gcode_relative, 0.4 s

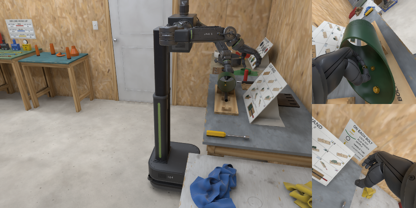R 462 -438 1251, 21 0 -98, 98 1 21, 45, tips 12 11 105, 18 67 105, 3 68 105, -11 68 102, -23 70 92. L 381 80 981, 0 0 -100, -31 95 0, 4, tips 15 -26 91, 15 -48 91, 6 -38 53, -9 -36 47, -18 -35 43. Base. Camera 270 -1672 1595, -23 87 -43, 97 24 -3

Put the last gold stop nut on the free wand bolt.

T1 G91 G1 X0.0 Y-0.3 Z-0.1 A0.0 B0.0 C0.0 S44.5
T2 G91 G1 X0.3 Y-5.1 Z-12.2 A0.1 B0.3 C0.2 S0.5
